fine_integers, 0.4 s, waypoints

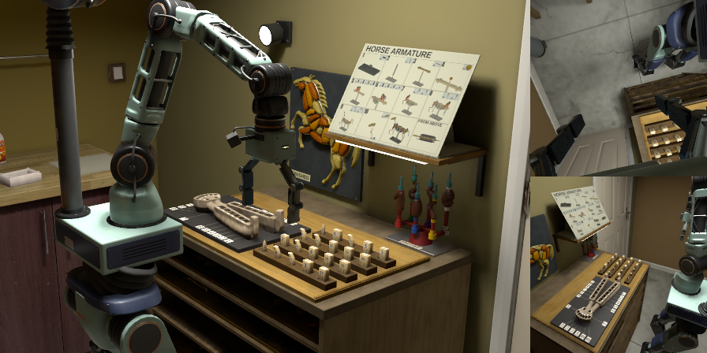R 119 -415 293, 0 0 -100, 0 100 0, 138. Base. Camera -767 -1486 767, 61 75 -27, 78 -63 1
11890,-41492,29261,-3,31403,-11,13800,0,0,0

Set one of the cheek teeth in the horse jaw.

11909,-41532,29244,-7,31414,-4,13800,834,1492,-349
